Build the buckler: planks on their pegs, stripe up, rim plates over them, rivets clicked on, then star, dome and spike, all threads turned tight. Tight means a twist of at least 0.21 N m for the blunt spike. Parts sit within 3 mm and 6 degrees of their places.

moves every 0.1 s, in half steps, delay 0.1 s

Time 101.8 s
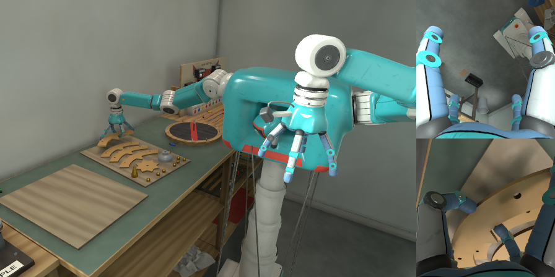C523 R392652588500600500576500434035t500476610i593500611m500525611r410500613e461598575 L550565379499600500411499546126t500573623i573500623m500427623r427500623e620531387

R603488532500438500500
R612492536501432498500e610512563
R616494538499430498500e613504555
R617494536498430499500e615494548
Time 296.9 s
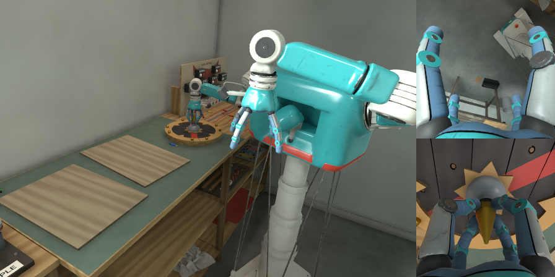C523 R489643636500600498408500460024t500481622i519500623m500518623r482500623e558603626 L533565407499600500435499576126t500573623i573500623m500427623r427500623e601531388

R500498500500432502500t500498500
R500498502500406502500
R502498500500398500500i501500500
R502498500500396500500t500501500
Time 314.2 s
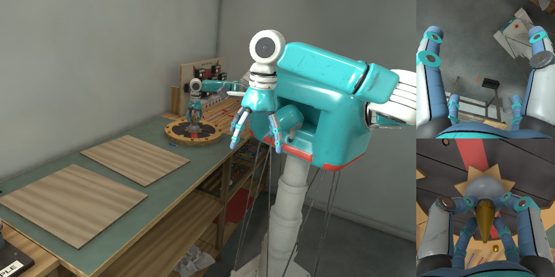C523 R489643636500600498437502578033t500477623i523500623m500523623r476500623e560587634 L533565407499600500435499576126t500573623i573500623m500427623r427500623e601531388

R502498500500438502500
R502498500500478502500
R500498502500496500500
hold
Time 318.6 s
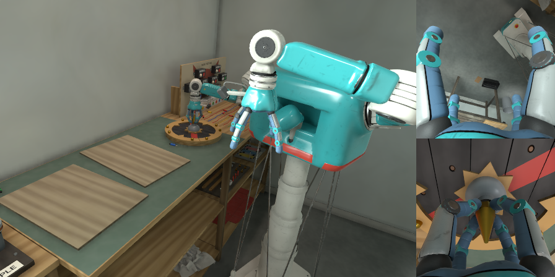C523 R489643636501600498407500464021t500483623i517500623m500517623r482500622e559601628 L533565407499600500435499576126t500573623i573500623m500427623r427500623e601531388

R498496500500492502500t500498500i501500500m500501500r498500500
R500496500500484502500t500498500i502500500m500503500r497500500
R500498502500450500500t500497499i503500499m500504499r496500499
R500498502500414500500i504500499m500504499
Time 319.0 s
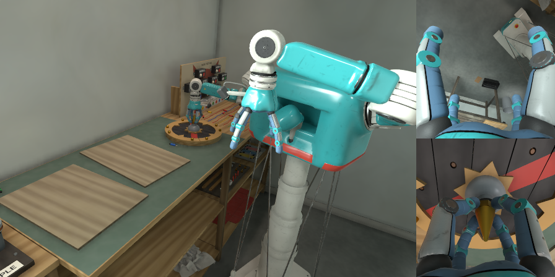C523 R489643636500600498411499454026t500480624i520500624m500519623r480500623e559600628 L533565407499600500435499576126t500573623i573500623m500427623r427500623e601531388

R502498500500398502500m500503500r499500500
R502498500500396502500i502500500
R502498500500396502500t500499500r500500501
R502500500500396500500t500499500m500501500r499500500
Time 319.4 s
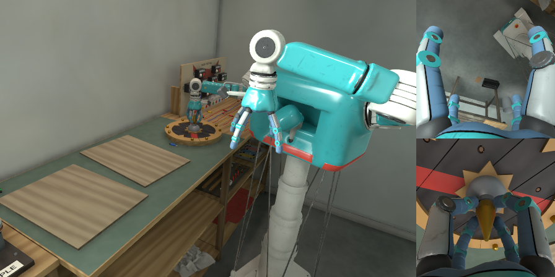C523 R489643636500600498465499406031t500478623i523500623m500522623r478500622e560593632 L533565407499600500435499576126t500573623i573500623m500427623r427500623e601531388

R500498500500394500500i501500500m500501500r498500500
R500498500498394502500r498500500e501478508
R500498500498394502500e502500500
R502498500500396502500t500499500e502506498
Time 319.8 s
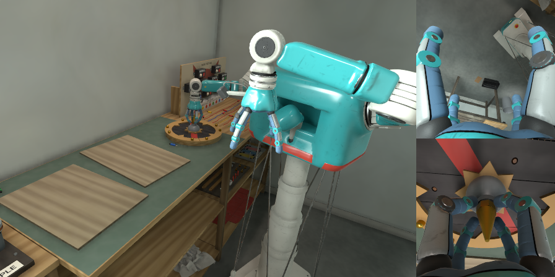C523 R489643636500600498541498409033t500477623i524500623m500523623r477500623e560586634 L533565407499600500435499576126t500573623i573500623m500427623r427500623e601531388

R502498500500396502500e500496502
R502498502500396502500e500500500
R500498502500396500500e498498500
R500498500500396500500e498506498
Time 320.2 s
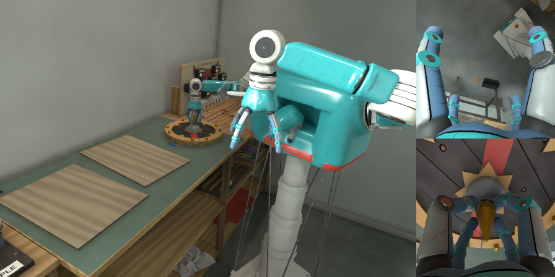C523 R489643636500600498593499464034t500476623i524500623m500523623r476500623e561587634 L533565407499600500435499576126t500573623i573500623m500427623r427500623e601531388

R500498500500394502500e500502500
R502498500498394502500e502496502
R502496500500396502500e500500500
R500498500500396502500e500498500
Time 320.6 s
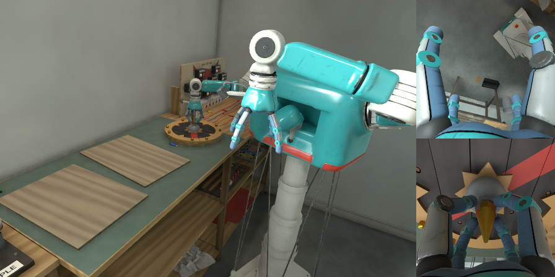C523 R489643636500600498592500540034t500476623i524500623m500523623r476500623e560587634 L533565407499600500435499576126t500573623i573500623m500427623r427500623e601531388

R500498500500396502500e500504498
R500498502500394500500e500500500
R500498500498394500500e498500500
R500498502498396502500e500500500
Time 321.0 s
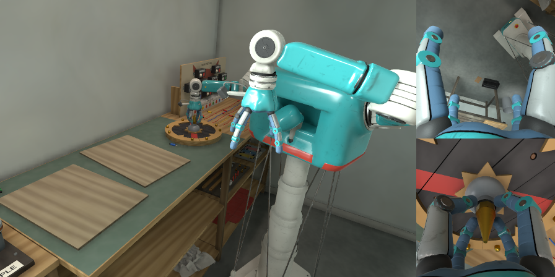C523 R489643636501600498537501593034t500476623i524500623m500523623r476500623e560587634 L533565407499600500435499576126t500573623i573500623m500427623r427500623e601531388

R502498500500396502500e502500500
R502498500500396502500e500506498
R500498500500394502500e498500500
R500498502500394502500e498494502
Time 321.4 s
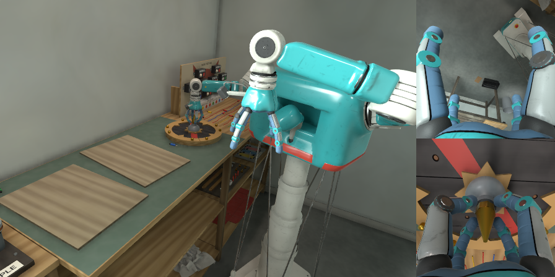C523 R489643636500600498462502592034t500476623i524500623m500523623r476500623e561587634 L533565407499600500435499576126t500573623i573500623m500427623r427500623e601531388

R500498502500396500500e498500500
R502498500500402500500e498500500
R500498500500438500500
R500498500500478500500
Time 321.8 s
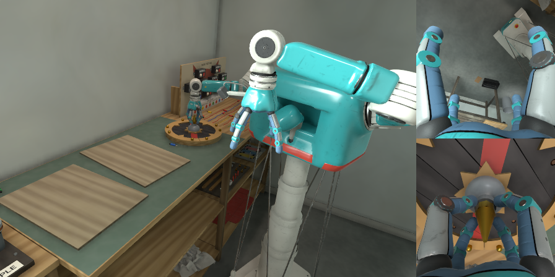C523 R489643636501600498410501544034t500476623i524500623m500523623r476500623e560587634 L533565407499600500435499576126t500573623i573500623m500427623r427500623e601531388

hold
hold
R502498500500502500500t500503500i496500500m500496500r503500500
R502498500500506500500t500504500r504500500
R500498502500508500500i496500500m500496500
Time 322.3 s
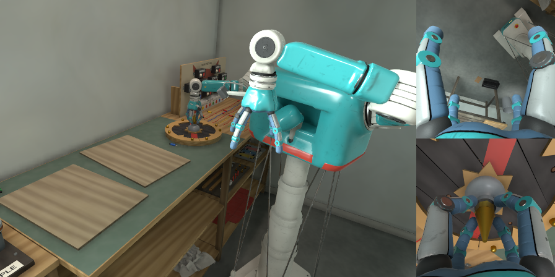C523 R489643636501600498409501541033t500476623i523500623m500523623r477500623e560586635 L533565407499600500435499576126t500573623i573500623m500427623r427500623e601531388

R500498500500516500500t500504500i495500500m500495500r504500500
R500496500500548500500t500504500i495500500r504500500
R500496500500584500500t500504500m500496500e501526490
R500498500500602500500t500503499i496500498m500495498r504500498
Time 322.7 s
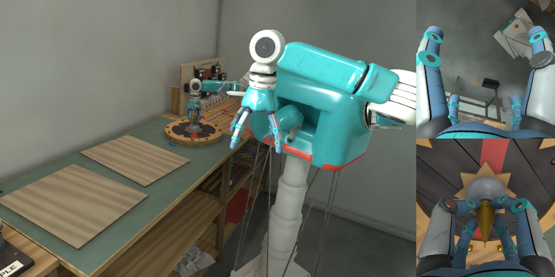C523 R489643636501600498418502557025t500481623i519500623m500519623r480500623e560587634 L533565407499600500435499576126t500573623i573500623m500427623r427500623e601531388

R500498500500604498500t500508496i488500494m500487494r512500494
R500498502500604498500t500513493i482500490m500481489r519500490e497534484
R500498502500606500500i482500490m500481489
R500496500502606500500
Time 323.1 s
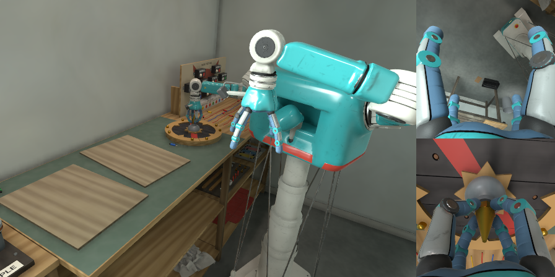C523 R489643636501600498479502598022t500482623i517500623m500517623r482500622e560594631 L533565407499600500435499576126t500573623i573500623m500427623r427500623e601531388

R500496500502606498500
R500496500500604498500e497514492
R500496500500604500500e500500500
R500496500500606500500e500500500
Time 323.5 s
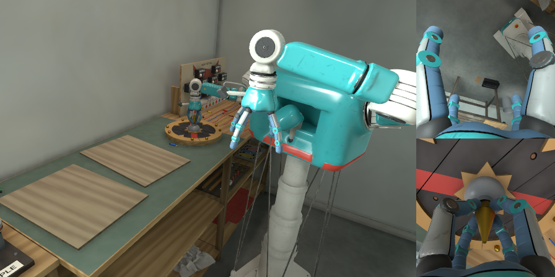C523 R489643636501600498554501584021t500482623i517500622m500517623r482500622e559599629 L533565407499600500435499576126t500573623i573500623m500427623r427500623e601531388

R500496500500606498500e500494504
R500496500500604498500
R500496500500604498500e500500500
R500496500500606500500
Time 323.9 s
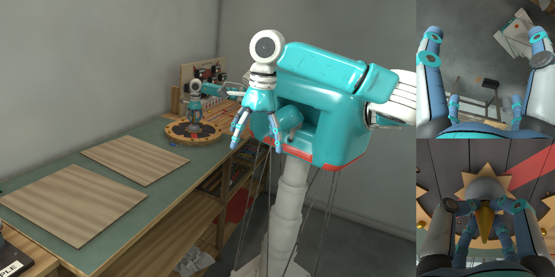C523 R489643636501600498598500522021t500482622i517500622m500517623r482500622e559599629 L533565407499600500435499576126t500573623i573500623m500427623r427500623e601531388

R500496500502606498500e500498500
R498496500500606498500e498496502
R498496500500604498500e500494504
R500496500500604500500
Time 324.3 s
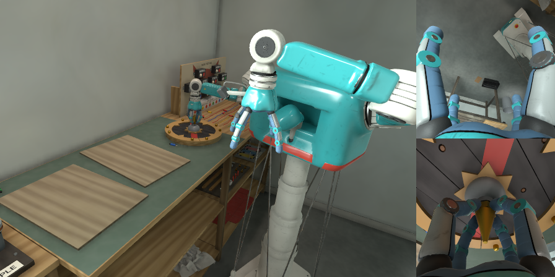C523 R489643636501600498585498447021t500483622i517500622m500517623r482500622e559599629 L533565407499600500435499576126t500573623i573500623m500427623r427500623e601531388

R498496500500606498500e500502500
R498496500500606498500e500492504
R498496500500606498500e498496502
R498496500500606500500e500500500
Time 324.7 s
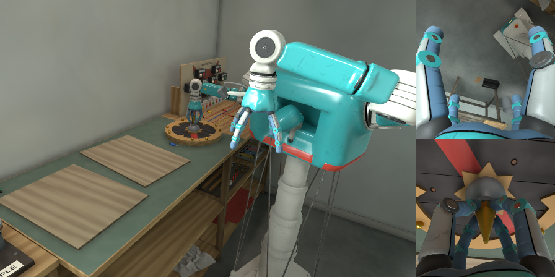C523 R489643636501600498524498403021t500483622i517500622m500517623r482500622e559599629 L533565407499600500435499576126t500573623i573500623m500427623r427500623e601531388

R498496500500606500500e498504498
R498496500500606498500e500496502
R498496502500602498500
R500498500500500500500e500500500
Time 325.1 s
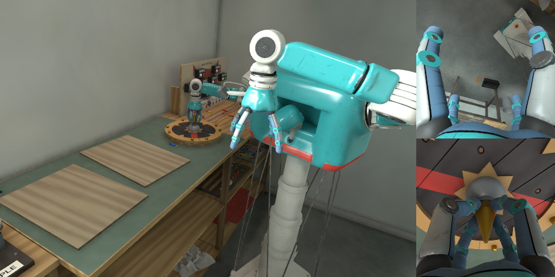C523 R489643636500600498449498414022t500482623i518500622m500517623r482500622e560599629 L533565407499600500435499576126t500573623i573500623m500427623r427500623e601531388

hold
hold
hold
hold
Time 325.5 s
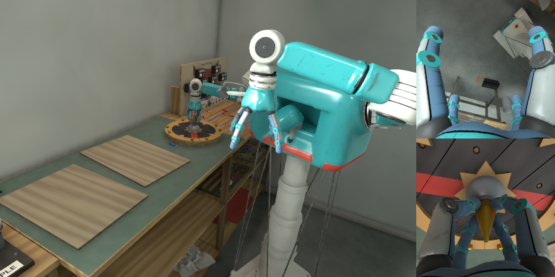C523 R489643636500600498449498414022t500481623i518500623m500517622r483500622e559599629 L533565407499600500435499576126t500573623i573500623m500427623r427500623e601531388

Ri482500491m500483491r515500492
Rt500506497i491500496m500492496r508500496
Rt500499500i500500501m500500501r500500501
Rt500498500i502500500m500501500r499500500
Rt500497500i503500500m500503500r498500500
Rt500497499i504500499m500504499r497500499
Rt500495500i506500500m500507500r494500500
Rr494500500
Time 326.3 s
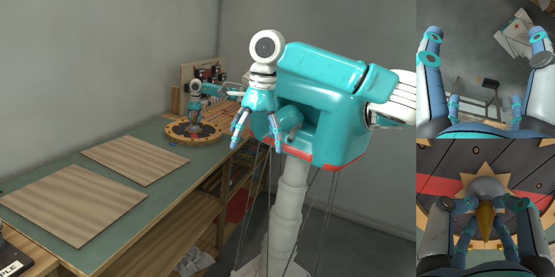C523 R489643636500600498449498414030t500477622i522500623m500521622r479500622e559599629 L533565407499600500435499576126t500573623i573500623m500427623r427500623e601531388

hold
hold
Rt500499500
R500490500m500501500
R500478500
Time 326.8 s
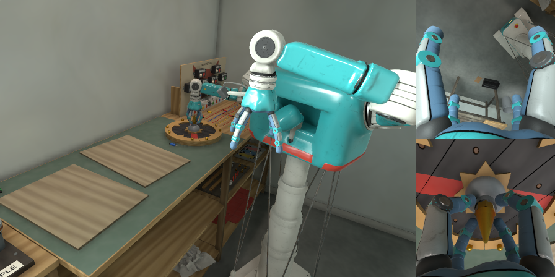C523 R489643636500600498449498414038t500474623i526500623m500526623r474500623e560599629 L533565407499600500435499576126t500573623i573500623m500427623r427500623e601531388

R500458500502500500500
R502438500
R508428499502500500500e506450524
R518428498e514448523
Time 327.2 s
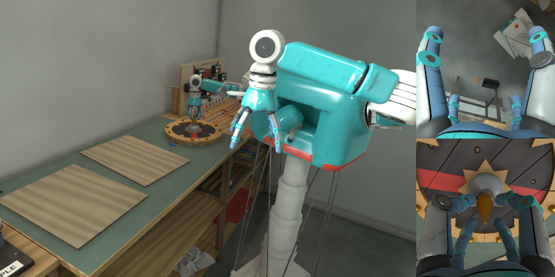C523 R489635636500600499449499414040t500473623i526500623m500527623r474500623e559595631 L533565407499600500435499576126t500573623i573500623m500427623r427500623e601531388

R534436495e529464513
R550448494
R564458494500500500500
R570462494
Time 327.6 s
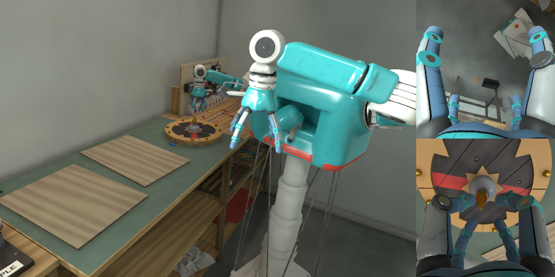C523 R495622635500600500449500414040t500473623i526500623m500527623r474500623e565587634 L533565407499600500435499576126t500573623i573500623m500427623r427500623e601531388

R560468495
R542478496
R522488498
hold
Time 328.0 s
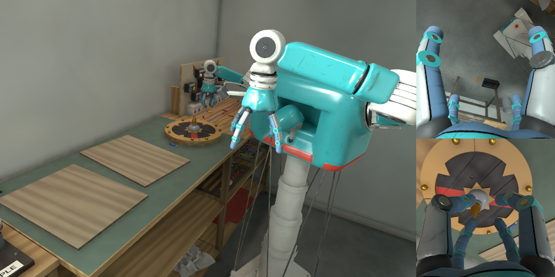C523 R508615634500600500449500414040t500473623i526500623m500527623r474500623e576585633 L533565407499600500435499576126t500573623i573500623m500427623r427500623e601531388

hold
hold
hold
hold
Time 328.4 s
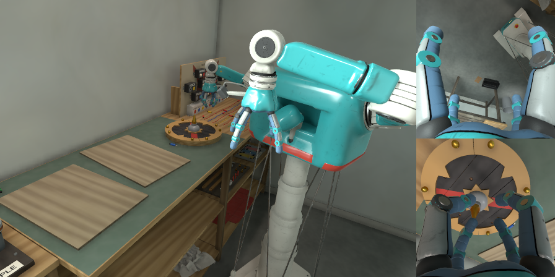C523 R509615634500600500449500414040t500473623i526500623m500527623r474500623e577585633 L533565407499600500435499576126t500573623i573500623m500427623r427500623e601531388

hold
hold
hold
hold
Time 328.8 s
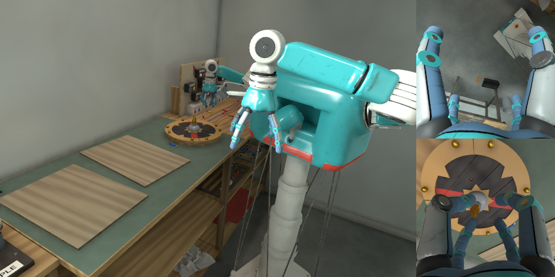C523 R509615634500600500449500414040t500473623i526500623m500527623r474500623e576585633 L533565407499600500435499576126t500573623i573500623m500427623r427500623e601531388

done
